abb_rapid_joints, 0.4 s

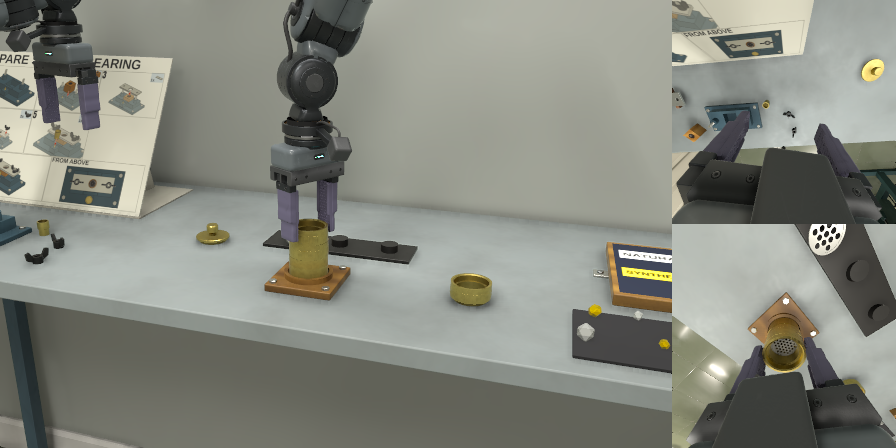R joints 66 39 -119 94 -46 -21 67, 367 -236 88, 0 0 -100, 96 -27 0, 56. L joints -18 -3 0 121 -13 -103 11, 324 221 202, 0 0 -100, 0 -100 0, 94. Torso joints 688. Base. Camera -388 -778 415, 79 52 -33, 55 -84 1
T_ROB_R: MoveAbsJ [66.3,38.9,-119.2,93.5,-46.3,-20.7,66.9], vmax, fine, tool0;
T_ROB_R: g_MoveTo 56.2;
T_ROB_L: MoveAbsJ [-17.7,-3.3,0.5,120.9,-13.2,-103.5,11.4], vmax, fine, tool0;
T_ROB_L: g_MoveTo 94.0;
Set_torso [687.7];
Set_base [0.0,0.0,0.0];

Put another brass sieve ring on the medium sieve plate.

T_ROB_R: MoveAbsJ [66.3,39.0,-119.2,93.6,-46.3,-20.9,67.0], vmax, fine, tool0;
T_ROB_R: g_MoveTo 71.2;
